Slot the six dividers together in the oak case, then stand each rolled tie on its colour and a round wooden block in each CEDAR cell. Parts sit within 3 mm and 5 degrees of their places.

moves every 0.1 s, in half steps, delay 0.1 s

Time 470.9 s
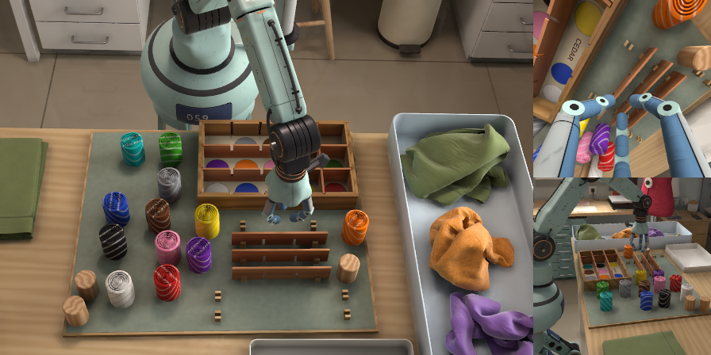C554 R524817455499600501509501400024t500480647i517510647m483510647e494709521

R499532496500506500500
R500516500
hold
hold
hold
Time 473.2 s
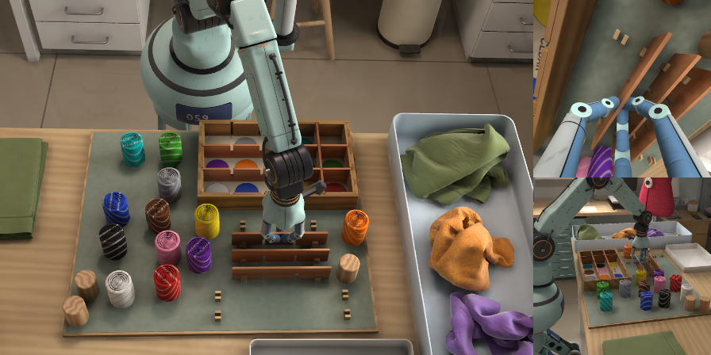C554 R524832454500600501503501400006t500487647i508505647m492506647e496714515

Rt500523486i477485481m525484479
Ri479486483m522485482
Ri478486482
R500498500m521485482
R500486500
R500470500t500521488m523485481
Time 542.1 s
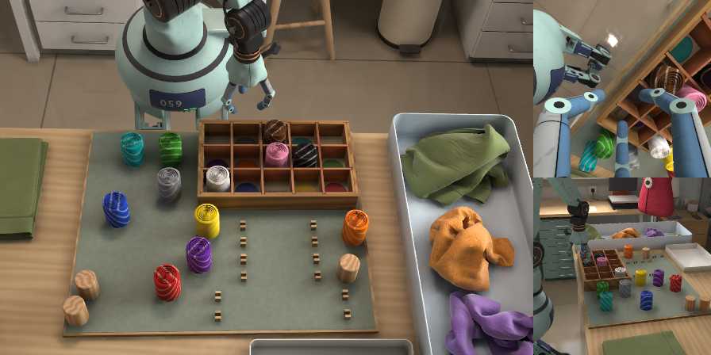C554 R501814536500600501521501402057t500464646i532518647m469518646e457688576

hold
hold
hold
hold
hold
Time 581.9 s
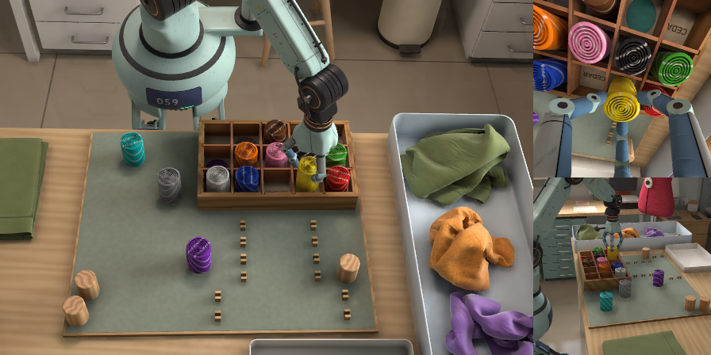C554 R540819489499600501597501478047t500468646i527516646m473515646e489710541

R500526500t500509497i490493496m511493495
Rt500503499i496498499m504498499
R499502498t500499500i501501500m499501500
Rt500497500i503502500m497502500
hold
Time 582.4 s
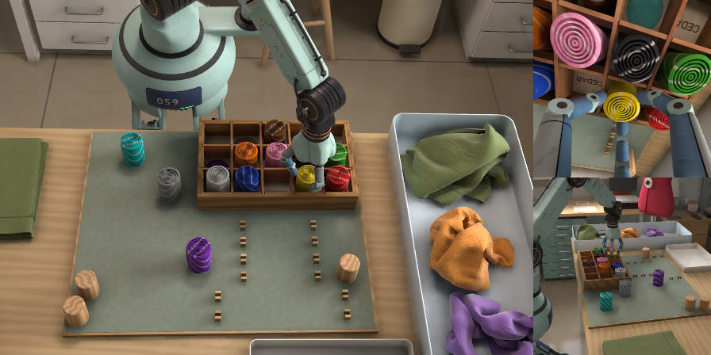C554 R540824489500600501597501478049t500467646i528516646m473516646e490711539

hold
Rm498501500
Ri501501500
hold
Rt500499500i501501500
Ri501500501
R500496500m499500501
R498482501
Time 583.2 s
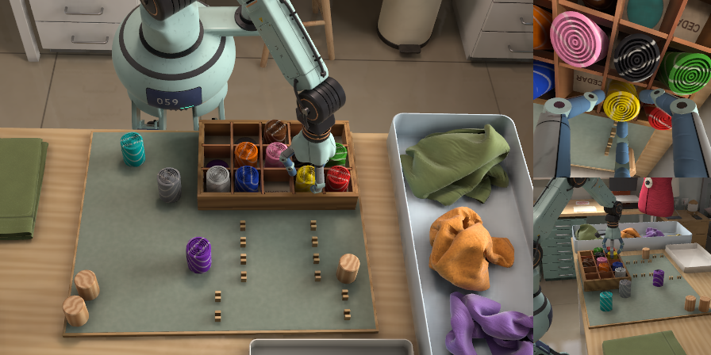C554 R540824489500600501597501478056t500463646i531518647m469518646e490711539

R494468496t500497500i503502500m497502500
R475456481
R452450463
R433462448
R421480437
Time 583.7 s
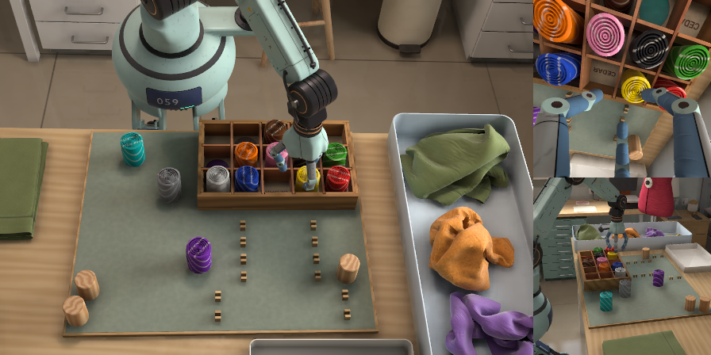C554 R533814483500600501597500478062t500461646i534520647m466520646e485707541

R417492432498500501500
R417498432
R415500433
R415500433
R413500433
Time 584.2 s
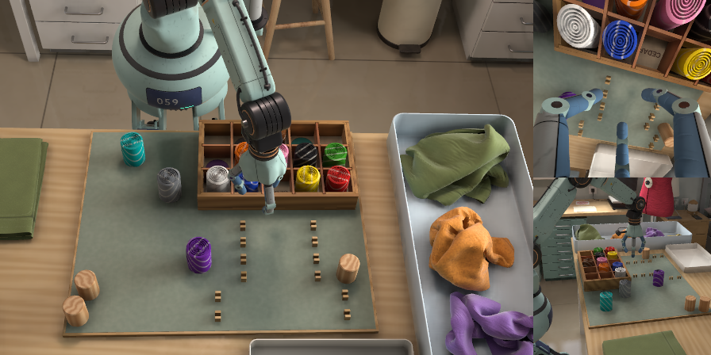C554 R510812465500600501597500478063t500461646i534520647m466520646e477709535

R413502433
R415500433
R418502434
R428512441
R440524452
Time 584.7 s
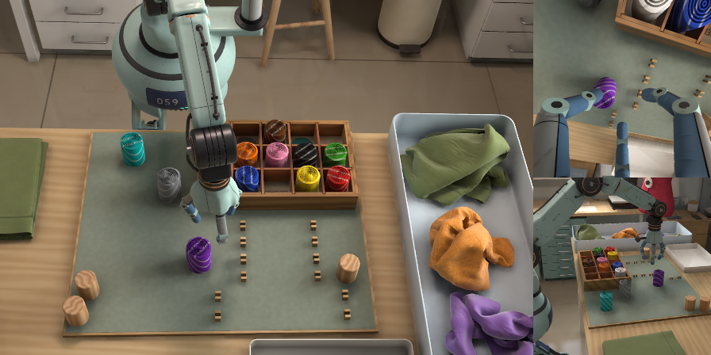C554 R485813446500600501597500478063t500461646i534520647m466520646e467717524

R466528471
R486524490
R498514501
R501504502
hold
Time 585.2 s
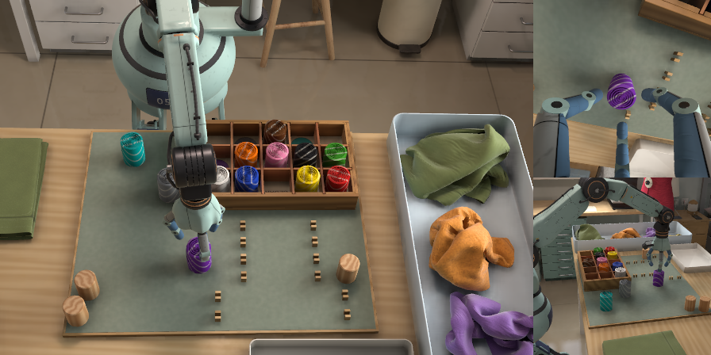C554 R481818442500600501597500478063t500461646i534520647m466520646e466721520

hold
hold
R500518500
R499534498i499499500
R499538498t500504499i494496498m505497499
R500530500t500504500i496497500m503498500
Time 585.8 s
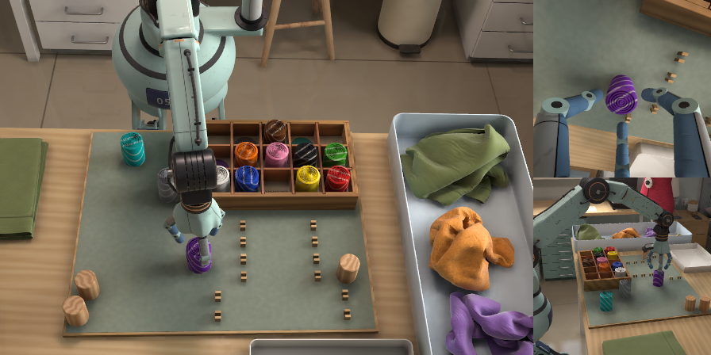C554 R480824442500600501597500478061t500461646i533519646m467520646e466723519

R500518500t500502500i499499500m500499500
R500506500t500504500i495497499m505497499
Rt500503501i497498501m503498501
Rt500504501i496498501
Rt500504501i500500501m503499501
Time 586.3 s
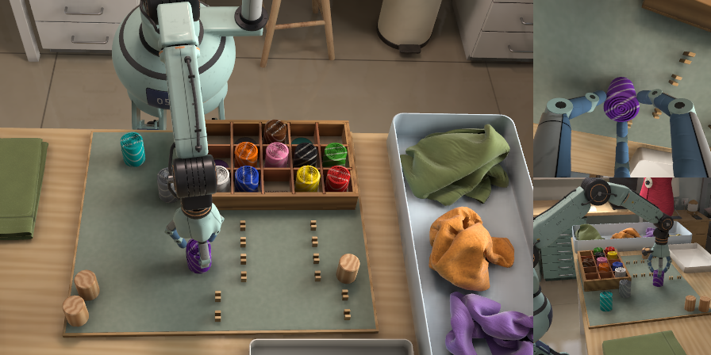C554 R480826442500600500597500478050t500467647i528516647m471517647e466724518

Rt500503499i497498499m503498499
Rt500507497i490494496m510494496
Rt500512495i483491493m516491493
Ri483491493m516491493
Rt500512496
R500496500m515491494
R500482500
R501464502500498500500
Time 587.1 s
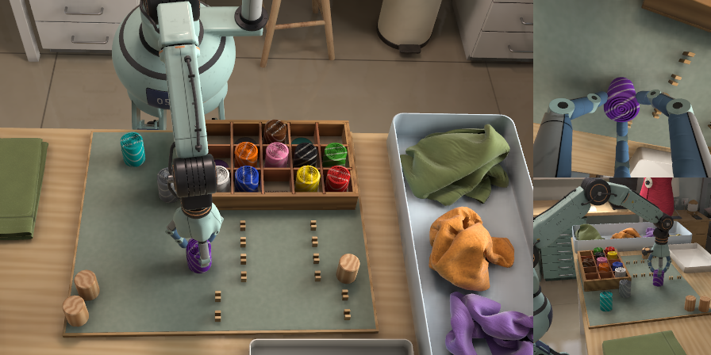C554 R480825442500600500597500478047t500468646i527515646m473516646e466723518

R502438512500492500500
R502420527500486500500
R506420551500480500500
R509432573501478502500
R510452591501478502500
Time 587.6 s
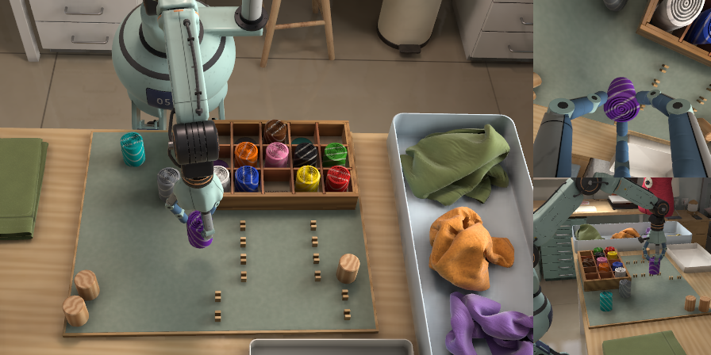C554 R482806452500600500600500492047t500468646i527515646m473516646e465709531

R514472601502478499500
R513488605502478499500
R513496607502476499500
R513498607502476499500
R513500605502478499500
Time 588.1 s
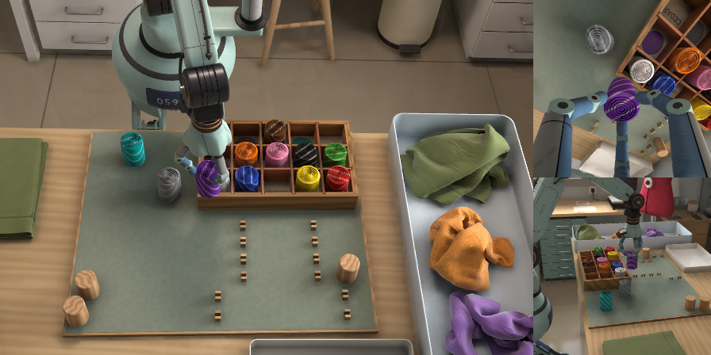C554 R485802481500600500599500513047t500468646i527515646m473516646e463695553

R513500607503478501500
R512504603503478501500
R511520579502484499500
R506536551502492499500
R504536524
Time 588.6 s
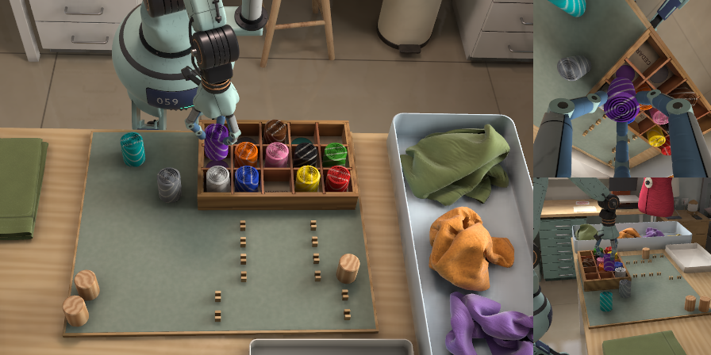C554 R488805503500600500596500529047t500468646i527515646m473516646e460690567

R502526508
R500514500
hold
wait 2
R500500500
hold
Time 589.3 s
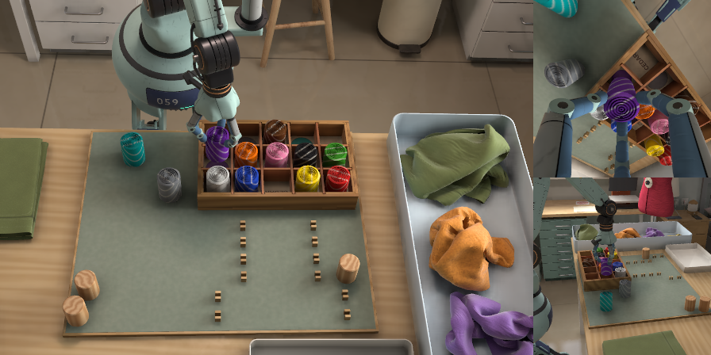C554 R488810505500600501596500529047t500468646i527515646m473516646e461690565

hold
R500520500
R497544499
R497556499
R500556500
R500542500
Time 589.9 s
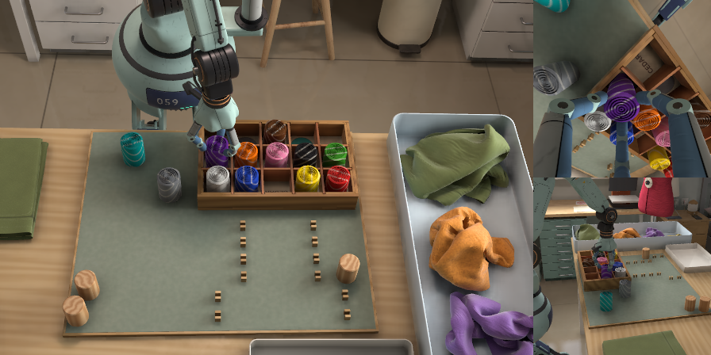C554 R488819505500600501596500529047t500468646i527515646m473516646e463692560

R500528500t500509498i488494496m512493496
Rt500503499i496498499m504498499
Rt500499500i501501500m499501500
Rt500497500i503502500m497502500
Rm498501500
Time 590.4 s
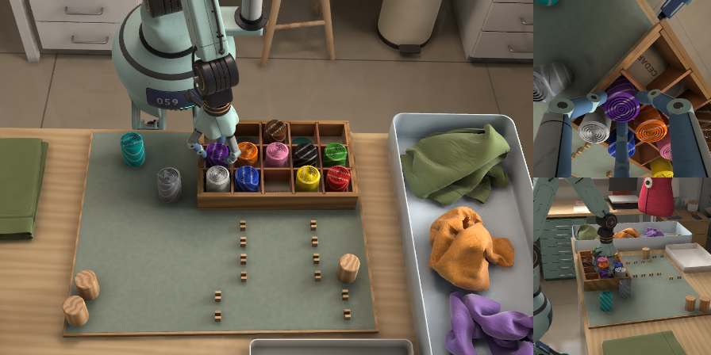C554 R488824505500600501596500529050t500467646i528516646m471517646e464694555

hold
Ri502501500
Rt500499500m499501500
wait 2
R500484500i501501501
R497464499t500496501i503502501m497502501
R487442492
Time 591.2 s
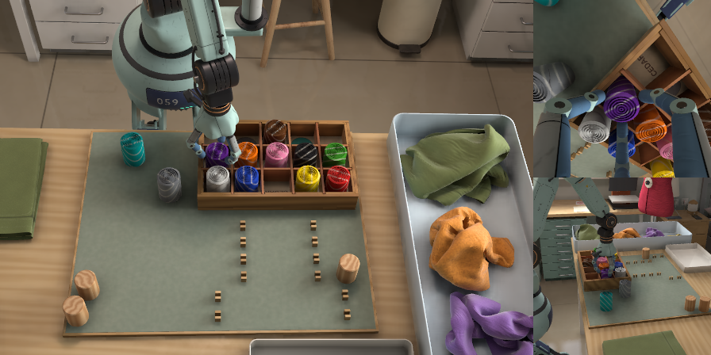C554 R488822505500600501596500529056t500464646i531518646m469518646e463693558

R472430484t500497500
R449440466500498500500m498501500
R428460452
R416486443
R417510445
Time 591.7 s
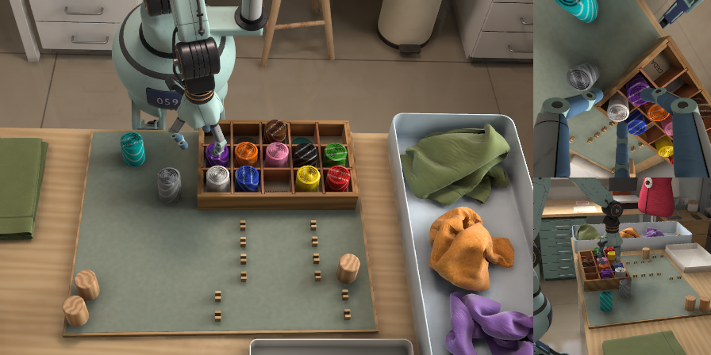C554 R475808496500600501595500530062t500461646i534519647m466520647e459691562

R433534454
R452548467
R474544483
R492530494
R500516500
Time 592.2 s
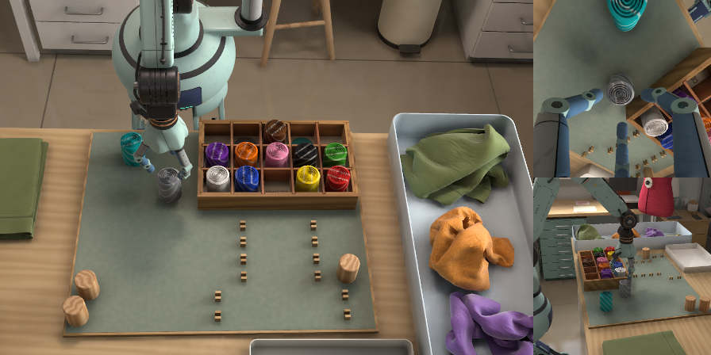C554 R461817487500600501595499530063t500461646i534519647m466520647e457696551

hold
hold
hold
hold
R500518500500502500500
R497534499i499499500m501499500
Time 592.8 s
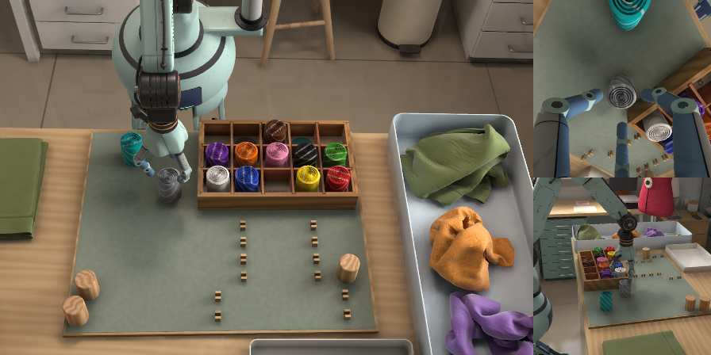C554 R461818487500600500596500530063t500461646i534519647m466520647e457696550

R497536499t500504500i494497499m506497499
R498530501i495497500m504497500
R500518500t500510500i495497500m504497500
R500508500t500504500i496498500m504498500
Rt500504500i496498500m504498500
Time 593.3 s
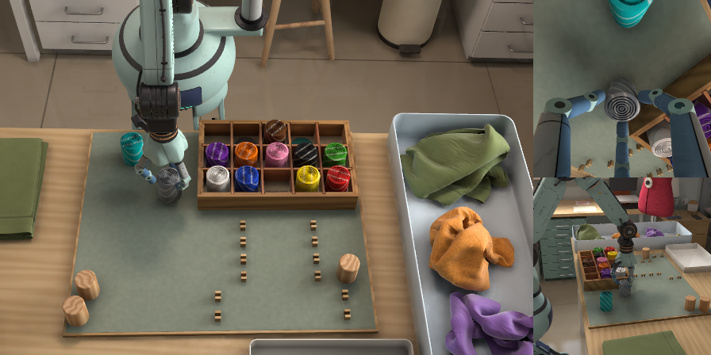C554 R461826487500600501596500529051t500467646i529516647m470517647e458699545

Rt500501500i499499500m501500500
Rt500506498i493496497m506496498
Rt500511497i487492495m513492496
Rt500514495i483490492m517490493
Ri484490494
hold
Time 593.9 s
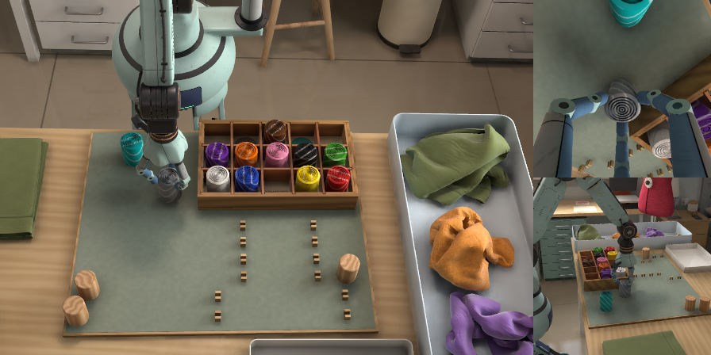C554 R461826487500600501596500529047t500469646i527515646m472516646e458699546

Rm516491494
R500496500
R500484500
R500466500
R503440503
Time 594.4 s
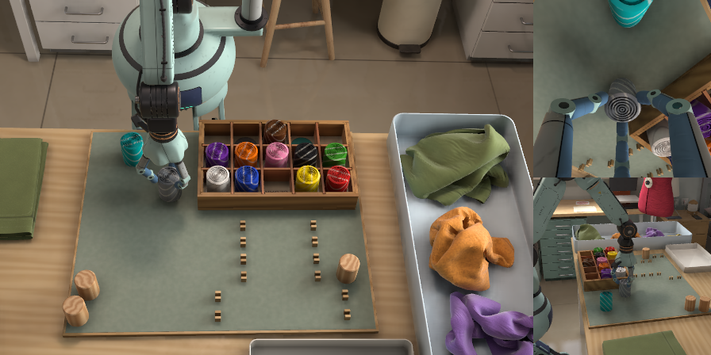C554 R461824487500600500596500529047t500469646i527515646m472516646e457697548

R511420509
R526414521
R543418535
R558436549
R569456558
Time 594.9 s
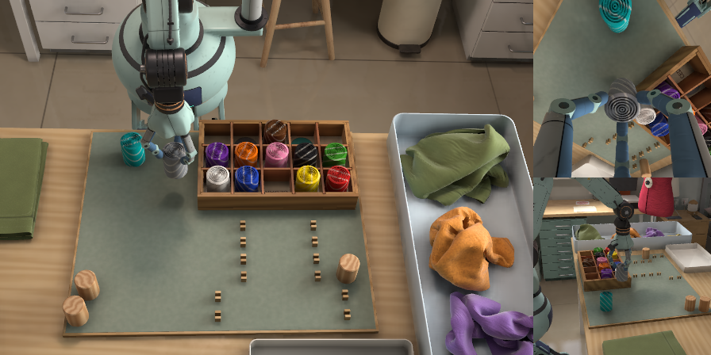C554 R468803493500600500596500529047t500469646i527515646m472516646e458690566

R577476561
R580488565
R580498565
R582504566
R580514565
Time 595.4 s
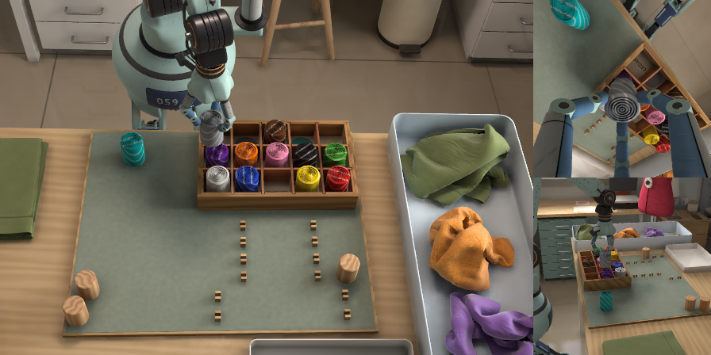C554 R489798510499600500596501529047t500469646i527515646m472516646e456688576

R576526560
R559542546
R540552531
R519544515501498497500
R506528504
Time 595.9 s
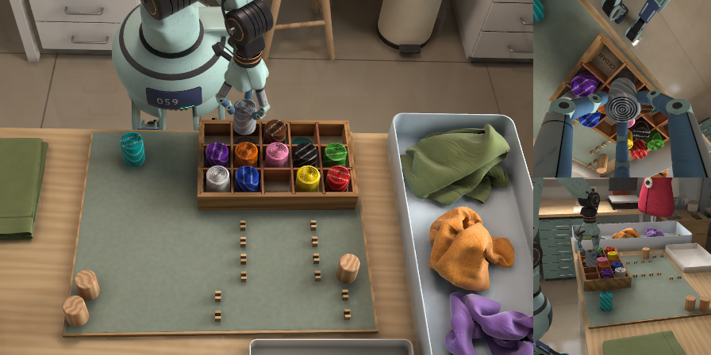C554 R504807522499600500596501529047t500469646i527515646m472516646e460689572

R500514500
hold
hold
hold
hold
R500520500
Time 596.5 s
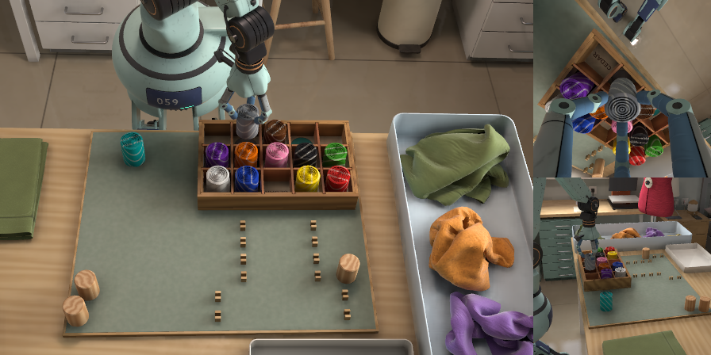C554 R504810523500600500595500530047t500469646i527515646m472516646e461689571

R499544498m515490494
R497556499
R498556501
R500544500
R500528500t500510497i488493495m511493496
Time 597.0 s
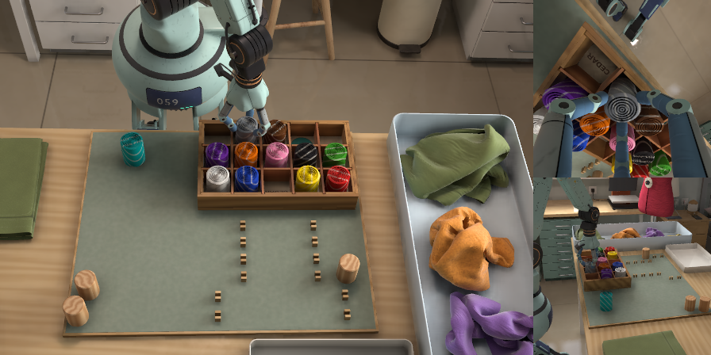C554 R504823523500600501595500530047t500469646i527515646m472516646e467692562

Rt500503499i496497499m504497499
Rt500499500i501500500m499500500
R500502500t500497500i503501500m498501500
Rt500496500i503501500m497502500
Rt500497500i502501500m498501500
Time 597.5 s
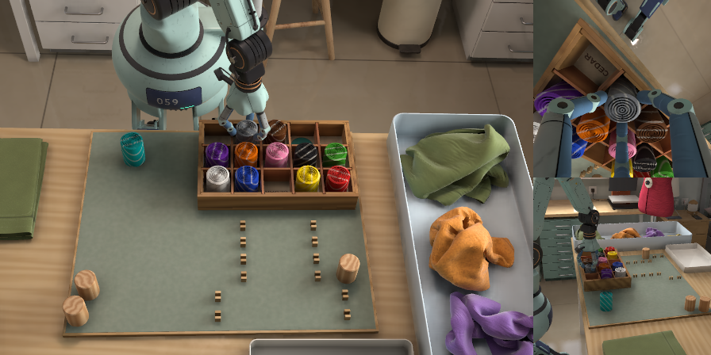C554 R504824522500600500595500530052t500466646i529517646m469517646e468692561

hold
Ri502501500
Rt500499500
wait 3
R498484501
R491466499t500497500i503502500m497502500
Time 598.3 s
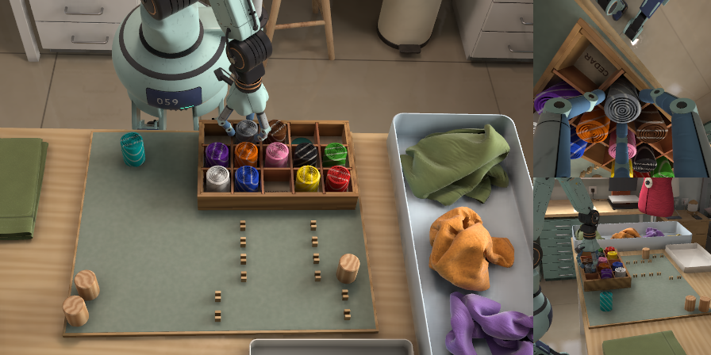C554 R504823522500600500595500530057t500464646i532518646m468518646e467692562

R465458495
R434460492
R412474486i501501500
R398488484
R394498484
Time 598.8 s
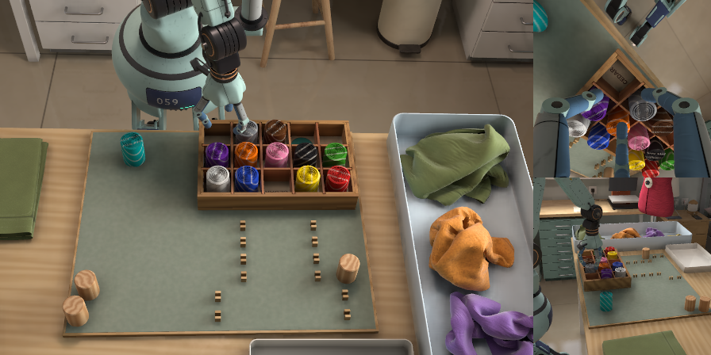C554 R486815520501600500595499530063t500461646i534520646m466519646e458688573

R392500484
R394500484
R394500484499502504500
R392502484
R392502484
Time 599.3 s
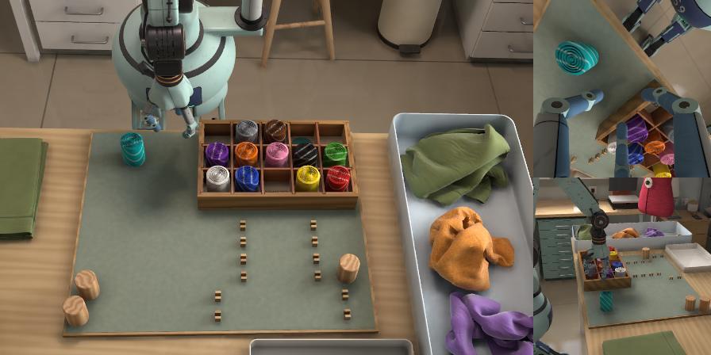C554 R457815515501600500596499529063t500461646i534520646m466520646e456688575

R400504484
R415506485
R447514492
R476520497
R491514499
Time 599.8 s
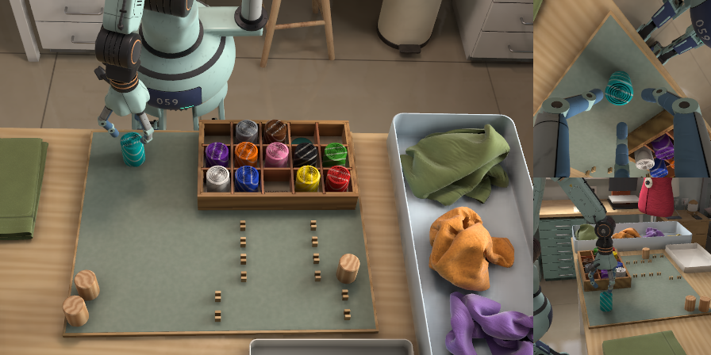C554 R439817512500600500596500529063t500461646i534520646m466520646e454689568

hold
hold
hold
hold
R500518500
R497536499i499500500m501500500
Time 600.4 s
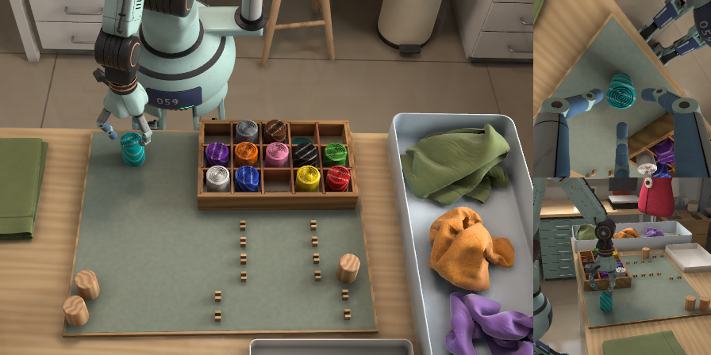C554 R438818512500600500596500529063t500461646i534520646m466520646e454690568

R497538499t500504500i494497499m506497499
R497530499i496498500m504498500
R500518500t500501500i499499500m501500500
Rt500505499i494496499m506497499
Rt500504500i497498500m503498500
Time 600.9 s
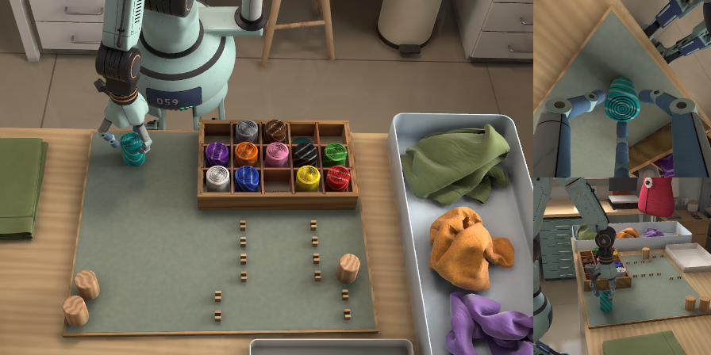C554 R438826512500600500596500529056t500464646i531518646m469518646e452692560

Rm503498501
Rt500499501i500500501m499500501
Rt500504499i493496498m506496498
Rt500509497i487492495m513492495
Rt500512496i484491494m517491494
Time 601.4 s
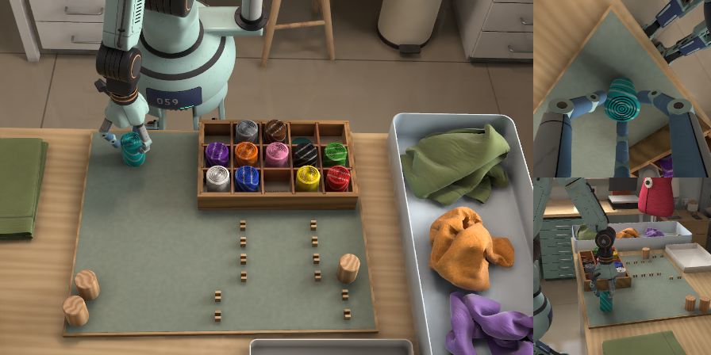C554 R438826512500600500596500529048t500467646i527515646m472516646e452692561

Rm515492494
hold
R500498500
R500482500
R500462500
R501434502499498498500
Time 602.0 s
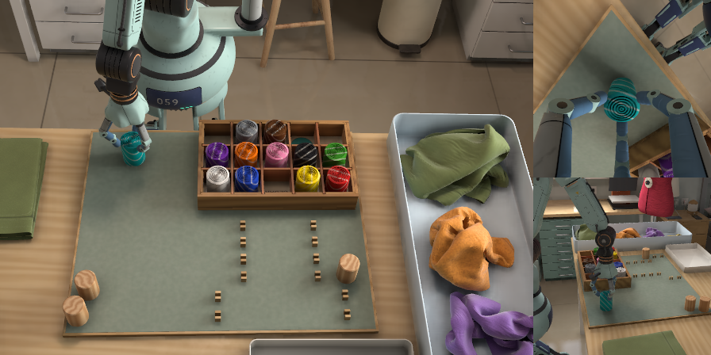C554 R438823512500600500596500529047t500468646i527515646m473515646e453691564

R505412503
R522402503500494500500
R544406505501488502500
R568424508502486499500
R587444510502486499500
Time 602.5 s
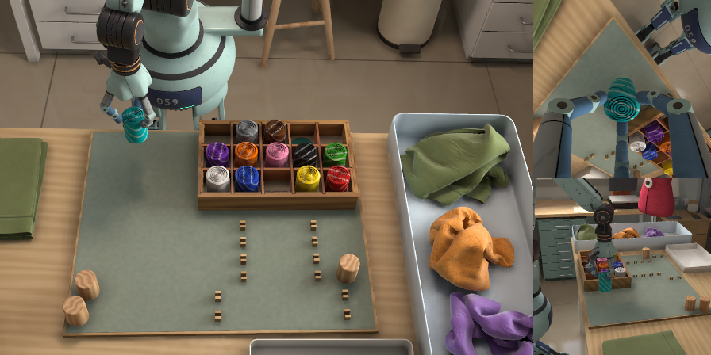C554 R444800513499600500594501535047t500468646i527515646m473515646e457687585

R600466510502484499500
R606484510499484498500
R609494511499486498500
R611500513501486497500
R611502513501486497500
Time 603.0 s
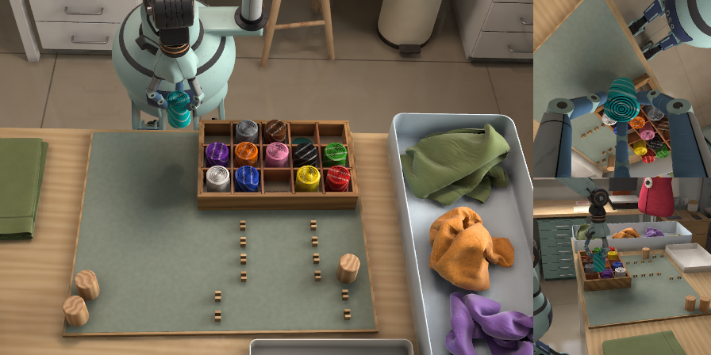C554 R472793516498600500588502548047t500468646i527515646m473515646e452686589

R611504513501484497500
R613502512501484497500
R613502512501486497500
R613504512501486497500
R611504513501484497500
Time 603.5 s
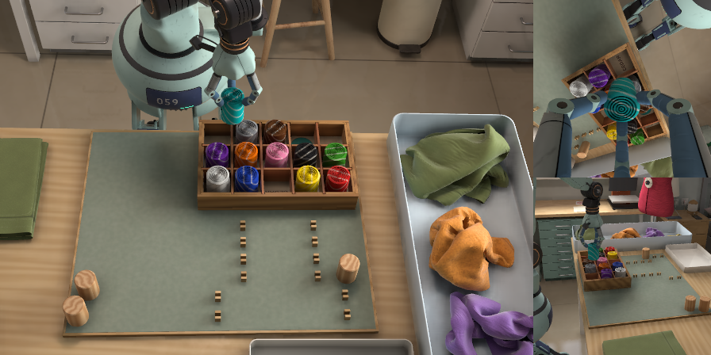C554 R502793520498600500580501559047t500468646i527515646m473515646e455687577

R611508513501484497500
R609514511501486497500
R606530510501486497500
R598546510501486497500
R572562508499488498500
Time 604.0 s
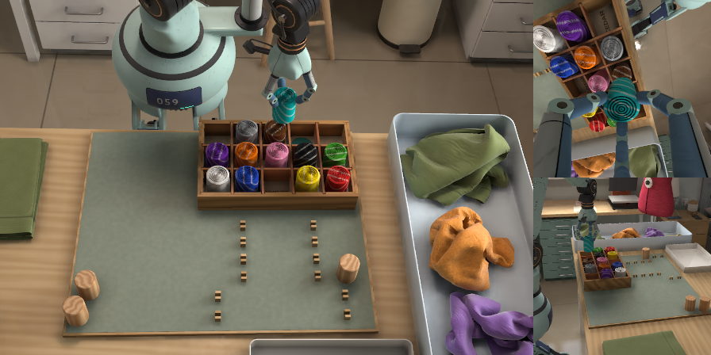C554 R530797523498600500571501570047t500468646i527515646m473515646e471692565

R545568504499492498500
R520554502
R506532500
R500516500
hold
